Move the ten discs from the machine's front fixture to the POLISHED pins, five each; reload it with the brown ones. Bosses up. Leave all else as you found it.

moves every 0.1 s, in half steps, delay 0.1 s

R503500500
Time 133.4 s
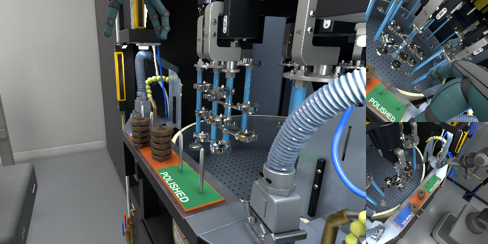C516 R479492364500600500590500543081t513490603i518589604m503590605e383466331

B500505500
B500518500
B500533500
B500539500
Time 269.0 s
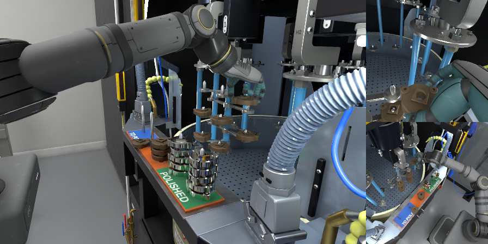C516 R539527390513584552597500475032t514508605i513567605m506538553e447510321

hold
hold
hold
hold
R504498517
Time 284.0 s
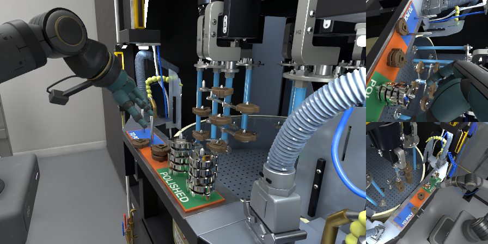C516 R482533368561579499505498600045t513500605i513578606m506536562e409524286

hold
R503500500
hold
hold
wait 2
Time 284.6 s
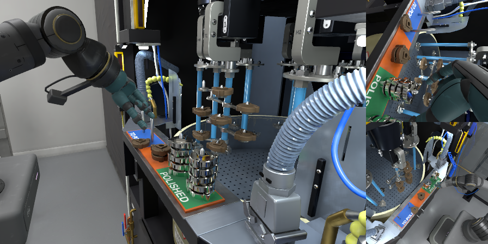C516 R482534367561579496507500600045t513500605i513578606m506536562e408524286

R502500501
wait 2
R505506528500504494500t500494500i500506500
R507510558497510487500t500493500i500507500
R508518590495518481500e545430527
R508522611494522476500e566410545
R508524627495524475500e591404569
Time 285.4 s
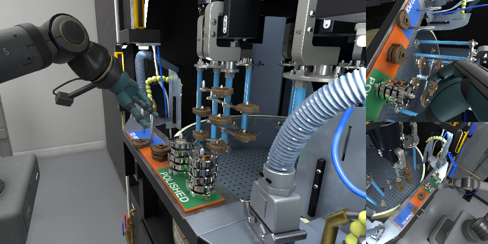C516 R483535373565576491512501599054t513494605i513585605m506536562e412518288

R509526630496524473500e608410593
R508538621498522475500e609430604
R508552603499518476500e599454606
R505572569500512482500e577486580
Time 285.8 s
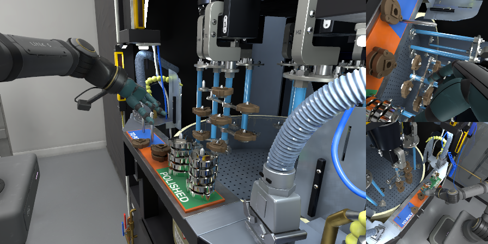C516 R485539393572566479526502597055t513493604i513585605m506536562e428504301

R502584538
R501584514
R499572504
R500548500
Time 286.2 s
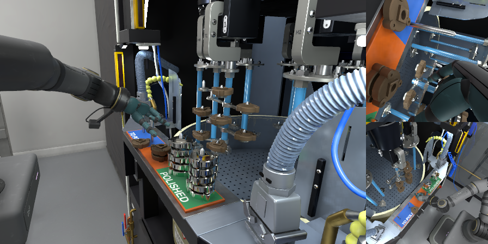C516 R485552402576560475531500595055t513493604i513585605m506536562e438503312

hold
hold
hold
hold
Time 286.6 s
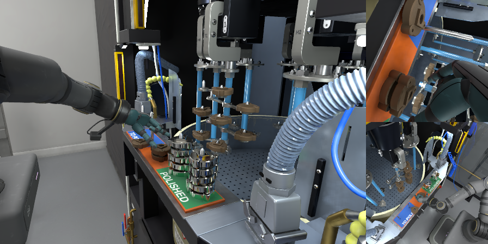C516 R485558402576560475531500595055t513493604i513585605m506536562e440505313

R500516500t500503500i500496500
R499530502t500509500i500491500
R499538502t500512500i500487500
R500534500t500511500i500488500
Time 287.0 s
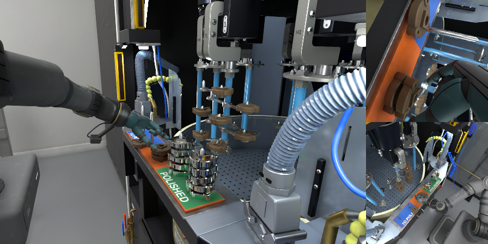C516 R485561402576560475531500595046t513499605i513578605m506536562e441506313

R500522500t500511500i500489500
Rt500505500i500495500
Rt500501500i499499500
Rt501508500i500492500m500500499
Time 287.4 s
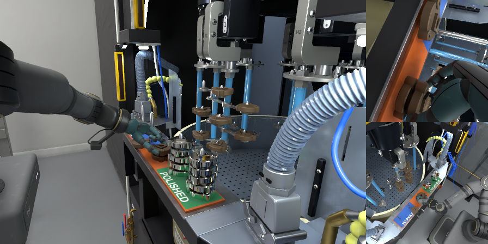C516 R485564402576560475531500595034t512506605i513569605m506536562e442508314

Rt502516499i501485498m500500497
Rt502520498i502481497
Rm500500497
Rt502521497i502481496m500500497
R503494500
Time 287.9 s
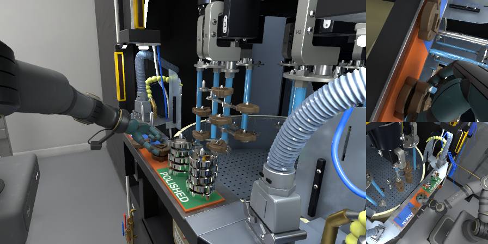C516 R485564402576560475531500595032t512508605i512567605m506537559e442508314

R503488500m500500497
R503480500
R500474500
R500456500m500500498
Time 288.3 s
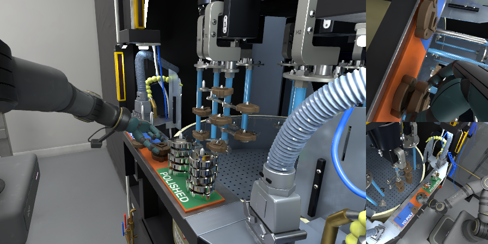C516 R485562402576560475531500595031t513508605i512567605m506537556e442507314

R499434502e481476489
R502404501e472466487
R502384510m500501499
R513390540500508500500
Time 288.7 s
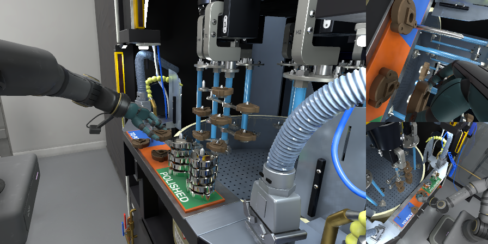C516 R485554402576560475531500595031t513508605i512567605m506537554e439503312

R524410577500516500500
R533436614500522500500
R539454631500524500500t499521497m500500499e551472663
R542468637500526500500e545492671
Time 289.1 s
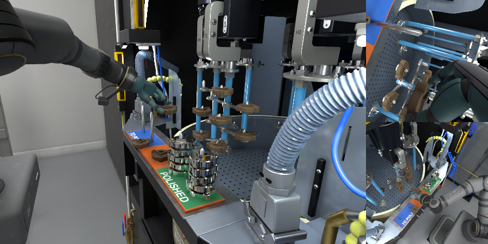C516 R489537414573560469539500592032t513508605i512567605m506538553e441496323

R548482636501526498500e535512670
R558504630501522498500e526530662
R569524620500520497500e516548652
R577544611500516497500e508564643
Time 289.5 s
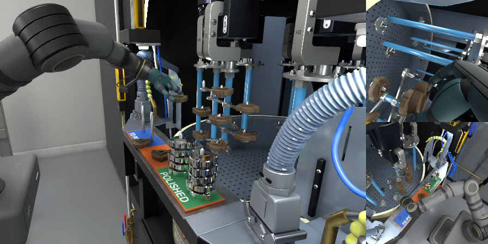C516 R497535436568561459552501585032t513508605i512567605m506537552e448496351

R580554601500514497500
R570554582500510497500
R555544562500508497500
R534528537
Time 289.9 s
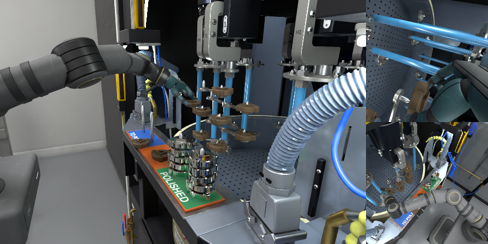C516 R509543452564561453559501581032t513508605i512567605m506537552e448507374

hold
hold
hold
hold
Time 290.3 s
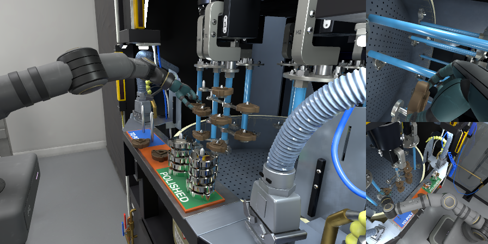C516 R512546456564560452560500580032t513508605i512567605m506537552e446511381

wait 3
R501496496
R500496494
hold
Rt499520497i503480496
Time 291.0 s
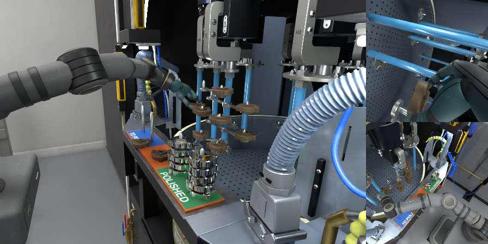C516 R512546456564560452560500580032t512508605i512567605m506537552e446511380

hold
hold
R515498489
R531498479
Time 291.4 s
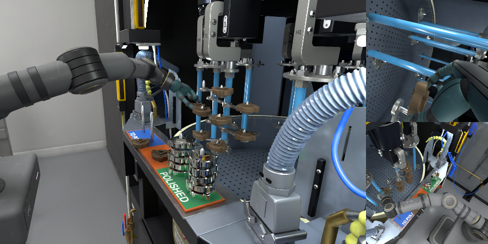C516 R512546455564560452560500580032t511508604i515567605m506537552e446511380

R545498468
R552498463
R551502464e512510479
R544506469t502520497i500481496
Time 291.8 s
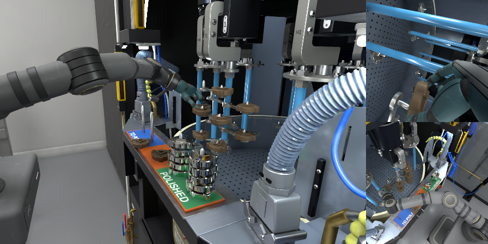C516 R517546452564560452560500580032t511508604i515567605m506537552e447511378

R529514478
R515522489
R504534495
R500538497
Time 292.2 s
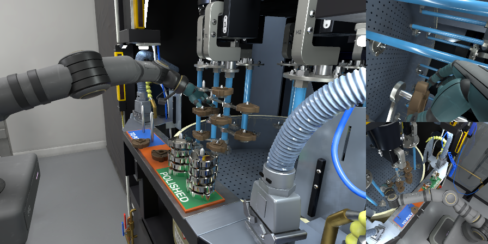C516 R524548448564560452560500580032t512508604i513567605m506537552e449513376

R500530497
hold
hold
hold
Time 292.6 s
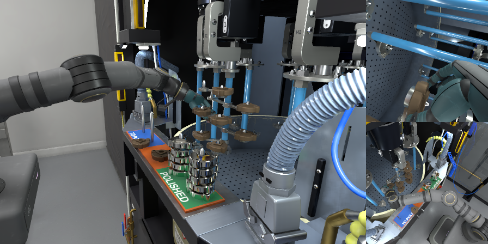C516 R524554447564560452560500580032t512508604i513567605m506537552e449515376

hold
Rt501511499i501490499
R499494502t500501500i501500500
R488480508t500499500i500501500
R472464518t500499500i500502500
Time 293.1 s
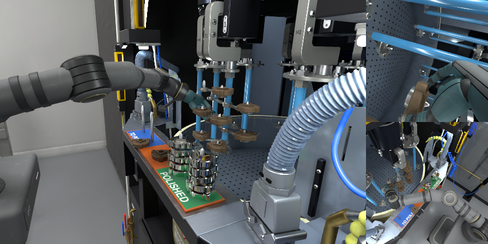C516 R524553447564560452560500580034t513507604i514568605m506537552e449515376

R439460532502498501500t499498500i499502500e489480509
R410462536500496503500t500497500i500503500m500500501e490476502
R391462508503488505500t500493500i500509500m500499505
R385456469505482507500t501488500i500513500m500499507
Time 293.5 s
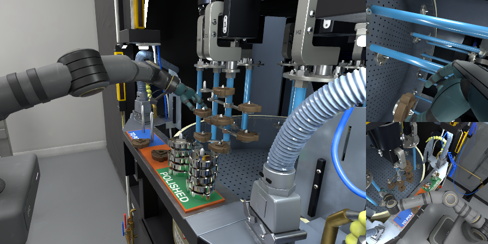C516 R514548452564561453559500581037t512504604i513571605m506537553e448512377

R383456434504478508500i499512500m500499507e508428381
R382460417502476510500i499508500m499500505e500434372
R381470411502476510500e492446373
R380480410504478511500m500500502e485456378
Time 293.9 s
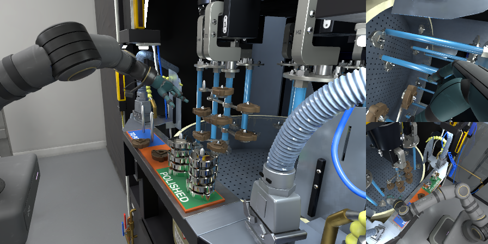C516 R495541443567564464548500588055t513493604i513585605m505536561e449501361

R380492410504478511500m500500501e481470382
R383502412504480511500e479482388
R397526424502482510500e483498408
R418554439502486507500
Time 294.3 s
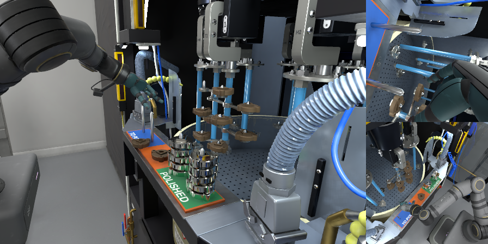C516 R475539430568569474536500593055t513493604i513584605m505536562e447495341

R448584462500490506500
R474602478
R491600492
R497584497e520526520
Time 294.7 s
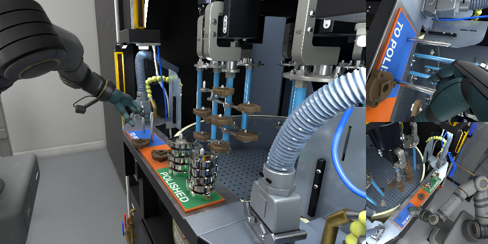C516 R467553423568570478531500595055t513493604i513584605m505536562e446497334

R498554499
hold
R500510500
hold
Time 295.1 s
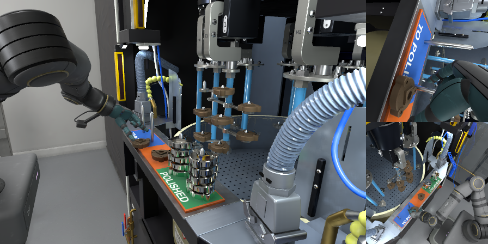C516 R466562423567571478530500595055t513493604i513584605m505536562e449500336

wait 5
R503500500
hold
hold
hold
R502516501t500503500i500499500
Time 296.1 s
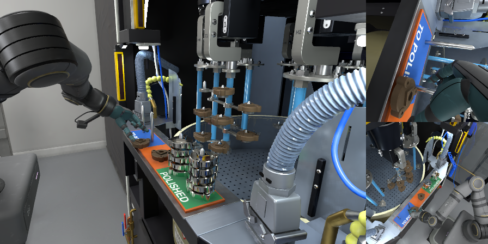C516 R467562423567571478530500595055t513493604i513584605m505536562e449501336

R502530501t500509500i500493500
R502538501t499512500i500490500
R500534500t499511500
R500522500t500511500i500493499
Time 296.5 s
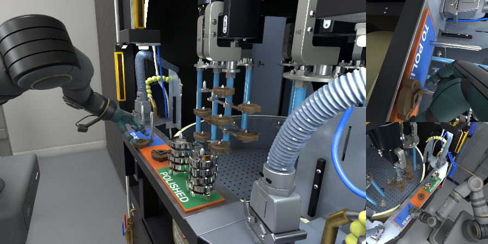C516 R467566424567571478530500595043t513501605i513576606m505536562e450502338

Rt500505500i500492500
Rt501502500i500501500
Rt501507500i500497500m500500499
Rt502515499i501490499m500500497
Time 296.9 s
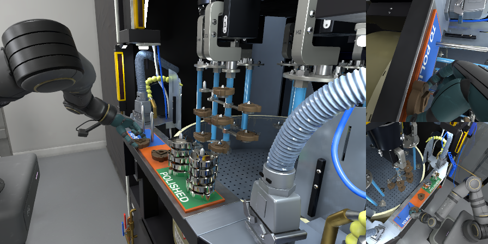C516 R467568424567571478530500595035t512506605i513570606m505536562e450503339

Rt502519498i502484498
Rm500500497
R502496501t502522497i502481497m500500497
R500474500
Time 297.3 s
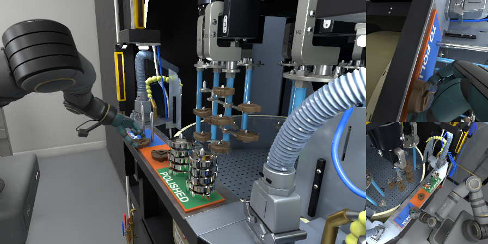C516 R467568424567571478530500595031t512509605i513568605m505536559e450503339

R500446500m500500497e487482484
R501410498e478470474
R501388498e475466471
R500394500m500500498e476468475
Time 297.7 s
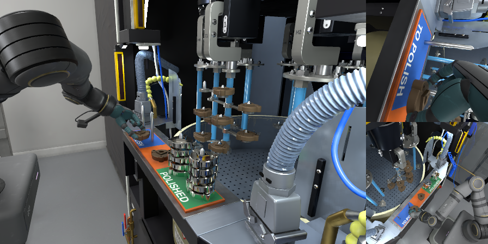C516 R467559424567571478530500595031t513509605i514569606m505536555e449500337

R500414500e481476482
R500436500e486484488
R503448500500502500500m500501499e490488494
R506454502
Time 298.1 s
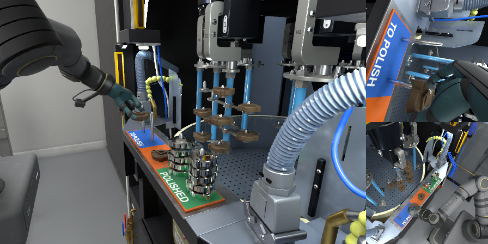C516 R467545424567571478530500595031t513509605i514569606m505536554e445496333

R515458507500504500500
R539452522501510498500
R565446541501516498500
R590446557500518500500e510494569
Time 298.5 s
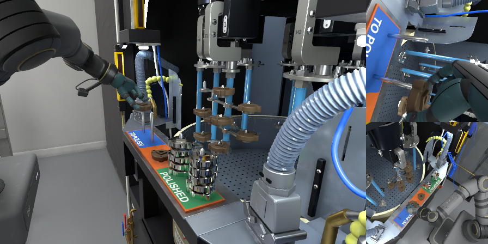C516 R470538426566571476534500594031t513509605i514569606m505537553e444494334

R608450567500514500500e515504578
R618460570500510500500e519516581
R624466573e517522582
R627472572e516530589
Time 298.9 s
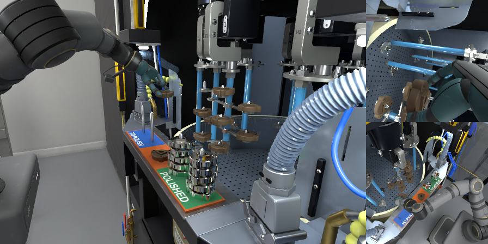C516 R485531435564571471541501591031t513509605i514569606m505537553e446494345

R624474573e511536593
R608478561501500496500e506534586
R582484548
R551490530
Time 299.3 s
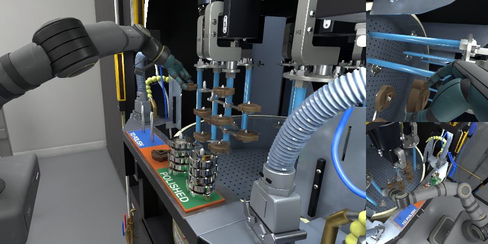C516 R507527448563571470542501591031t513509605i514569606m505537553e448499360

hold
hold
hold
R501498498
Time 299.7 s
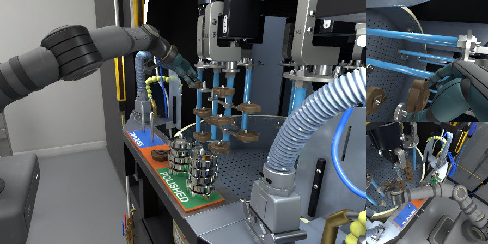C516 R511526451564571470542500591031t513509605i514569606m505537553e448502366

hold
R509498495
R527498486
R544498479
R557500472
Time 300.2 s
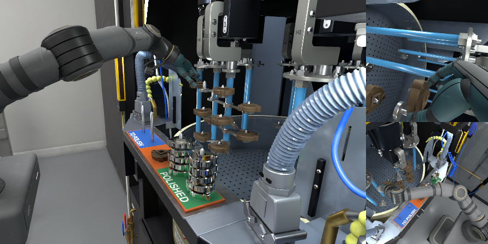C516 R514526450564570470542500591031t513509605i514569606m505537553e448502366

R558500471
R554504472500500500500
R541510479
R523518488
